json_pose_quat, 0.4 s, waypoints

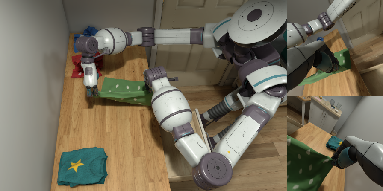R 848 -68 1052, -1 0 -100, 17 99 0, 0, tips 21 46 154, 31 63 155, 5 63 154. L 551 -48 1054, 0 0 -100, -2 100 0, 0, tips 21 -46 154, 31 -63 155, 7 -63 155. Base. Camera 800 720 2019, -17 -59 -79, -98 20 5
{"right": {"position": [0.848, -0.068, 1.052], "rotation": [0.003, -0.085, -0.996, 0.002], "gripper": 0.000, "thumb": [0.021, 0.046, 0.154], "index": [0.031, 0.063, 0.155], "middle": [0.005, 0.063, 0.154]}, "left": {"position": [0.551, -0.048, 1.054], "rotation": [0.001, -0.010, 1.000, -0.002], "gripper": 0.000, "thumb": [0.021, -0.046, 0.154], "index": [0.031, -0.063, 0.155], "middle": [0.007, -0.063, 0.155]}, "base": [0.000, 0.000, 0.000]}

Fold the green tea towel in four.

{"right": {"position": [0.852, -0.048, 1.022], "rotation": [-0.002, -0.090, -0.996, 0.002], "thumb": [0.026, 0.085, 0.136], "index": [0.028, 0.038, 0.143], "middle": [0.007, 0.053, 0.148]}, "left": {"position": [0.554, -0.028, 1.024], "rotation": [0.001, -0.011, 1.000, -0.002], "thumb": [0.026, -0.086, 0.136], "index": [0.028, -0.038, 0.143], "middle": [0.007, -0.051, 0.148]}}
